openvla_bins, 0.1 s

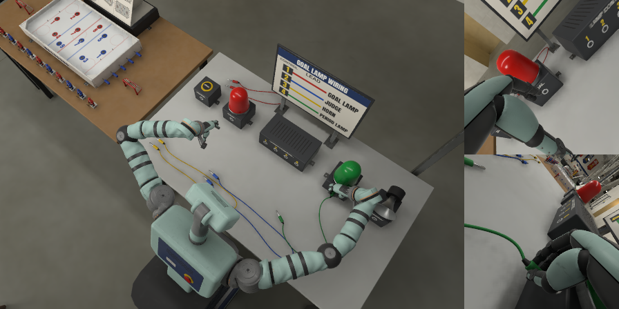R 454 176 1525, -4 33 94, -75 -63 19, 7, tips 16 32 103, 19 51 105, 3 52 105. L -96 -88 1518, 3 41 91, -64 71 -30, 81, tips 13 10 103, 18 -89 104, 3 -90 105. Base. Camera 1526, -3 -41 -91

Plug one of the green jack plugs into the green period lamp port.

126 129 128 128 128 128 0 128 128 128 128 128 128 128 128 128 128 128 128 128 128 128 255 128 128 128 128 128 128 128 128 128 128 128 128
